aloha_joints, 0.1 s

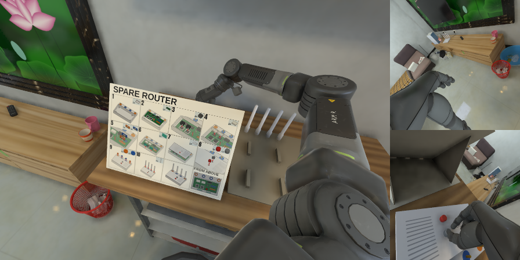R joints 105 72 -111 72 132 -64 -71, 498 -459 79, 0 0 -100, 52 85 0, 0, tips 15 36 125, 16 58 126, 6 43 74, -10 40 66, -21 39 60. L joints 85 103 -32 127 99 -95 37, 297 418 327, 0 0 -100, -98 -17 0, 96, tips 15 12 123, 21 -106 124, 4 -106 125, -13 -107 122, -28 -104 102. Torso joints 221. Base. Head -39 40. Camera 112 -54 530, 52 -48 -71, -63 -77 7
[1.484, 1.803, -0.566, 2.214, 1.725, -1.660, 0.642, 1.00, 0.015, 0.012, 0.123, 0.021, -0.106, 0.124, 0.004, -0.106, 0.125, -0.013, -0.107, 0.122, -0.028, -0.104, 0.102, 1.839, 1.263, -1.930, 1.262, 2.298, -1.111, -1.245, 0.00, 0.015, 0.036, 0.125, 0.016, 0.058, 0.126, 0.006, 0.043, 0.074, -0.010, 0.040, 0.066, -0.021, 0.039, 0.060, 0.221, 0.000, 0.000, 0.000, -0.686, 0.700]

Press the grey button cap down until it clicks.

[1.484, 1.803, -0.567, 2.214, 1.725, -1.659, 0.642, 1.00, 0.015, 0.012, 0.123, 0.021, -0.106, 0.124, 0.004, -0.106, 0.125, -0.013, -0.107, 0.122, -0.028, -0.104, 0.102, 1.832, 1.262, -1.929, 1.259, 2.302, -1.106, -1.250, 0.00, 0.015, 0.041, 0.125, 0.016, 0.053, 0.126, 0.006, 0.043, 0.074, -0.010, 0.040, 0.066, -0.021, 0.039, 0.059, 0.221, 0.000, 0.000, -0.001, -0.686, 0.700]
